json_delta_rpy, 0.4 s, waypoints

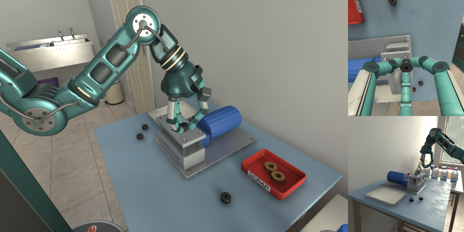R 468 255 172, 0 0 -100, -96 -26 0, 20, tips 0 -17 152, 16 9 152, -16 9 152. Base. Camera 590 -107 435, -32 79 -52, 94 34 -6

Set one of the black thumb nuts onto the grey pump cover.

{"arm": {"position": {"x": -5.2, "y": 3.8, "z": -5.7}, "rotation": {"roll": 0.3, "pitch": 0.2, "yaw": 2.1}, "grip": 0.03, "thumb": {"thumb_x": 0.0, "thumb_y": 10.1, "thumb_z": -4.2}, "index": {"index_x": -13.2, "index_y": -7.5, "index_z": -6.4}, "middle": {"middle_x": 13.2, "middle_y": -7.5, "middle_z": -6.4}}, "base": {"forward": 0.2, "left": 0.0, "turn_left": 0.0}}
